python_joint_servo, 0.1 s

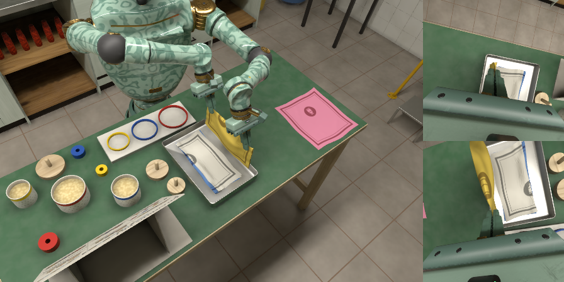R joints 125 -12 -107 89 -112 79 -115, 455 148 995, 40 11 -91, 26 -97 0, 2. L joints 88 29 -65 83 94 -117 -81, 652 199 995, 41 10 -91, 26 -97 1, 2. Torso joints 273. Base. Camera 1220 -201 1905, -55 26 -80, 36 93 5
right.servo_j([2.188, -0.204, -1.864, 1.562, -1.954, 1.380, -2.009])
right.gripper.move(0.002)
left.servo_j([1.542, 0.511, -1.136, 1.452, 1.639, -2.040, -1.408])
left.gripper.move(0.002)
torso.move(0.273)
base.move(0.000, 0.000, 0.000)

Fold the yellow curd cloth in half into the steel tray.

right.gripper.move(0.000)
left.gripper.move(0.000)
